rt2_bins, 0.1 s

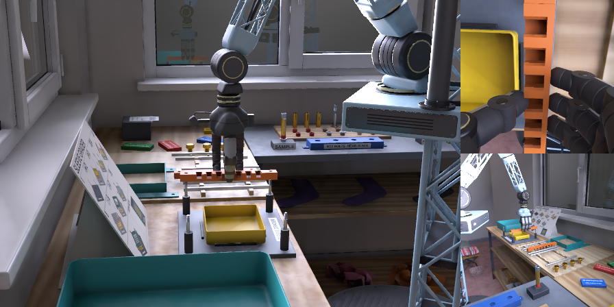R 429 393 129, -1 2 -100, 46 -89 -2, 20, tips 0 -22 175, 30 20 178, 0 21 178, -30 21 178. Base. Camera -197 1828 627, 38 -88 -28, -92 -40 0

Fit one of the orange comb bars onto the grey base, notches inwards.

0 128 128 127 128 128 128 247 128 128 128 128 128 128 128 128 128 128 128 128 128 128 128
